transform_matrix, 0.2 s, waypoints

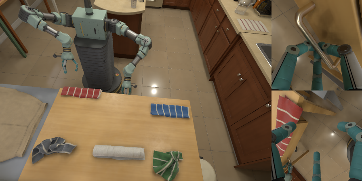R 501 -93 924, 53 0 -85, -85 0 -53, 96, tips 0 -56 147, 49 28 147, -49 28 147. L 604 395 759, 64 0 -77, 77 0 64, 0, tips 0 10 144, 6 -1 142, -5 -1 142. Base. Camera 1294 458 1848, -58 2 -82, -7 99 7
right matrix: 0.004 -0.850 0.528 0.501 -1.000 -0.001 0.005 -0.093 -0.003 -0.528 -0.850 0.924; gripper: 0.096; thumb: 0.000 -0.056 0.147; index: 0.049 0.028 0.147; middle: -0.049 0.028 0.147
left matrix: 0.002 0.765 0.644 0.604 1.000 -0.001 -0.002 0.395 -0.001 0.644 -0.765 0.759; gripper: 0.000; thumb: 0.000 0.010 0.144; index: 0.006 -0.001 0.142; middle: -0.005 -0.001 0.142
base: 0.000 0.000 0.000

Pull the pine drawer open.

right matrix: 0.004 -0.848 0.530 0.500 -1.000 -0.001 0.006 -0.093 -0.005 -0.530 -0.848 0.925; index: 0.049 0.029 0.147
left matrix: 0.002 0.780 0.626 0.575 1.000 -0.001 -0.003 0.395 -0.002 0.626 -0.780 0.758; gripper: 0.016; thumb: 0.000 -0.009 0.132; index: -0.016 0.009 0.125; middle: 0.017 0.010 0.125
